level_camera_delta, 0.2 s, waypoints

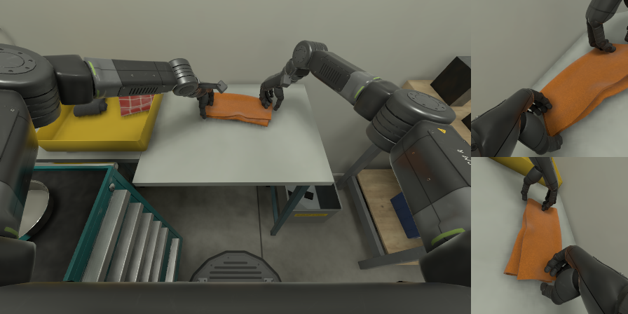R 131 507 568, 11 99 -8, -81 14 57, 20, tips 15 29 124, 21 64 126, 4 64 125, -12 65 122, -28 67 110. L -104 509 554, 0 100 -1, -20 -1 -98, 55, tips 15 -12 124, 21 -82 125, 4 -82 125, -12 -83 122, -27 -84 110. Base. Head 0 55. Camera 533, 0 83 56, 100 0 0

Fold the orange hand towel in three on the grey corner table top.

R500500500500500500501t500500500i500502500m500500501r500500500l500500500 L501500503497500501481t501483498i500509499m500505499r500507500l500507500 B500500500
